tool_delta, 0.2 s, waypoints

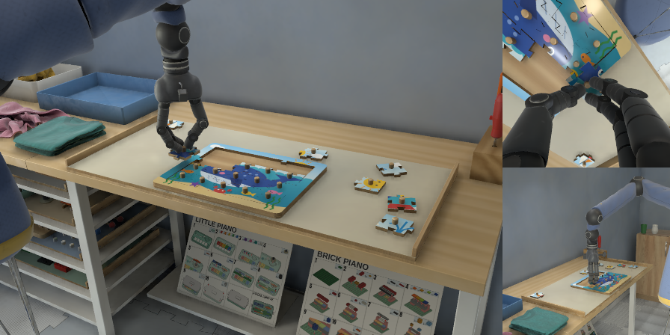R -186 488 1187, -1 100 0, -98 0 -21, 1, tips 0 -12 176, 15 14 178, -15 9 177. Camera 570, -2 43 90, 100 4 0

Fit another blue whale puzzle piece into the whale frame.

R513444501501501491499t500503499i500495498m500500500
